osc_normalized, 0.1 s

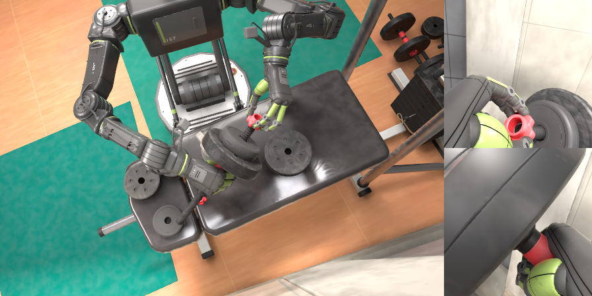R 651 38 303, -1 59 -81, 81 47 34, 0, tips 12 59 113, 21 40 68, 5 38 68, -9 32 66, -19 30 64. L 571 129 453, 37 -68 -63, -93 -31 -21, 26, tips 15 -28 124, 26 -65 125, 5 -73 124, -10 -43 55, -22 -42 50. Base. Camera 901 38 1268, -33 -1 -95, 26 96 -10

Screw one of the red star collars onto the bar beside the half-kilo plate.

[0.000, 0.000, 0.000, 0.000, 0.000, 0.000, 1.00, 0.000, 0.000, 0.000, 0.000, 0.000, 0.000, 0.000, 0.000, 0.000, 0.000, 0.000, 0.000, 0.000, 0.000, 0.000, 0.000, -0.004, 0.000, -0.079, -0.031, 0.001, 0.78, 0.000, 0.000, 0.000, 0.000, 0.000, 0.000, 0.000, 0.000, 0.000, 0.000, 0.000, 0.000, 0.000, 0.000, 0.000, 0.000, 0.000, 0.000]
